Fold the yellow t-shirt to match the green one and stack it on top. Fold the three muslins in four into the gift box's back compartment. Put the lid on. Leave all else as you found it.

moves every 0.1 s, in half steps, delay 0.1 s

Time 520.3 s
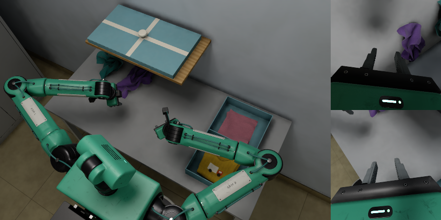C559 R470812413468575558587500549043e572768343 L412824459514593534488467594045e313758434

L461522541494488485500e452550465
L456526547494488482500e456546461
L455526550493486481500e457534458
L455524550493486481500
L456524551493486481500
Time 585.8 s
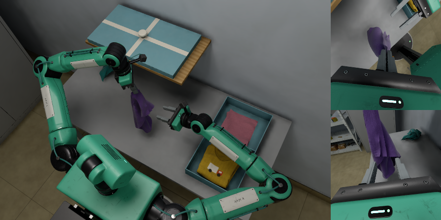C559 R472790416419534548551500586046e580782323 L447760426522597487511484402002e350742449

R528492481
R515496489 L499498498
hold
hold
hold
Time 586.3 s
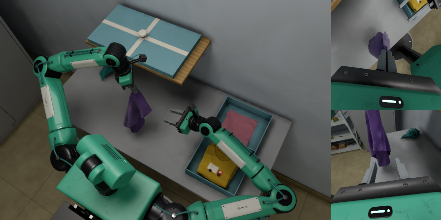C559 R479788412419534548551500586046e582785316 L447760426522597487511484402002e350742449

R499498498
hold
hold
hold
hold
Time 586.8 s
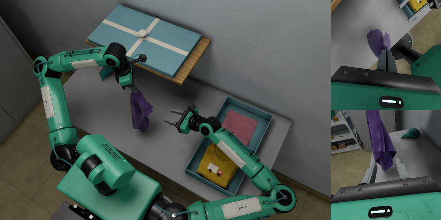C559 R479788412419534547551500586046e582785316 L447760426522597487511484402002e350742449

hold
hold
hold
hold
hold
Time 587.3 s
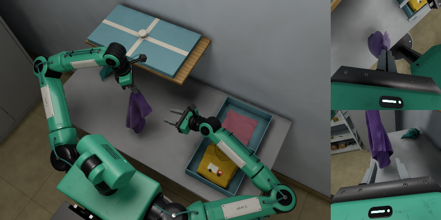C559 R479788412419534547551500586046e582785316 L447760426522597487511484402002e350742449

hold
hold
hold
hold
hold
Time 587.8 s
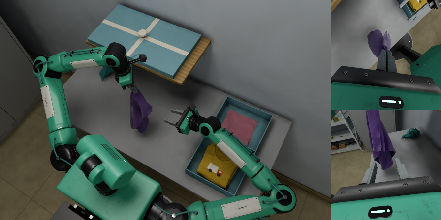C559 R479788412419534547551500586046e582785316 L447760426522597487511484402002e350742449

hold
hold
hold
hold
hold
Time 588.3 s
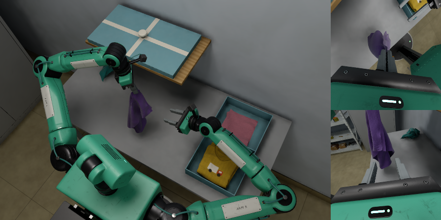C559 R479788412419534547551500586046e582785316 L447760426522597487511484402002e350742449

hold
hold
hold
hold
hold
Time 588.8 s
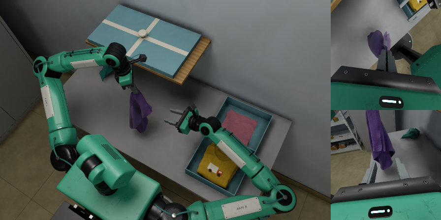C559 R479788412419534547551500586046e582785316 L447760426522597487511484402002e350742449

hold
hold
hold
hold
hold
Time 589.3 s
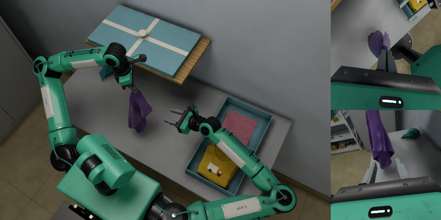C559 R479788412419534547551500586046e582785316 L447760426522597487511484402002e350742449

hold
hold
hold
hold
hold
